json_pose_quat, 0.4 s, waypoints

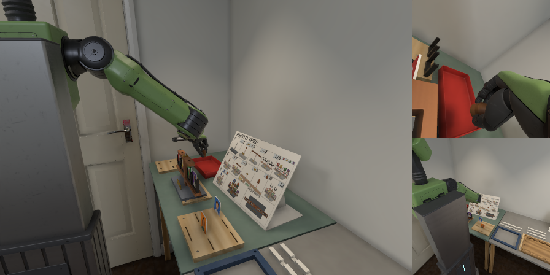R 416 -549 144, 7 -33 -94, 86 -46 22, 20, tips 15 29 124, 24 64 125, 6 65 125, -10 38 59. Base. Camera -687 -320 558, 94 -21 -28, -23 -97 -3
{"arm": {"position": [0.416, -0.549, 0.144], "rotation": [0.161, 0.853, 0.493, -0.052], "gripper": 0.020, "thumb": [0.015, 0.029, 0.124], "index": [0.024, 0.064, 0.125], "middle": [0.006, 0.065, 0.125], "ring": [-0.010, 0.038, 0.059]}, "base": [0.000, 0.000, 0.000]}

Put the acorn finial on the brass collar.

{"arm": {"position": [0.418, -0.549, 0.143], "rotation": [0.160, 0.853, 0.493, -0.053], "gripper": 0.005, "thumb": [0.017, 0.047, 0.119], "index": [0.023, 0.055, 0.123], "middle": [0.006, 0.056, 0.122]}, "base": [-0.035, 0.000, 0.021]}
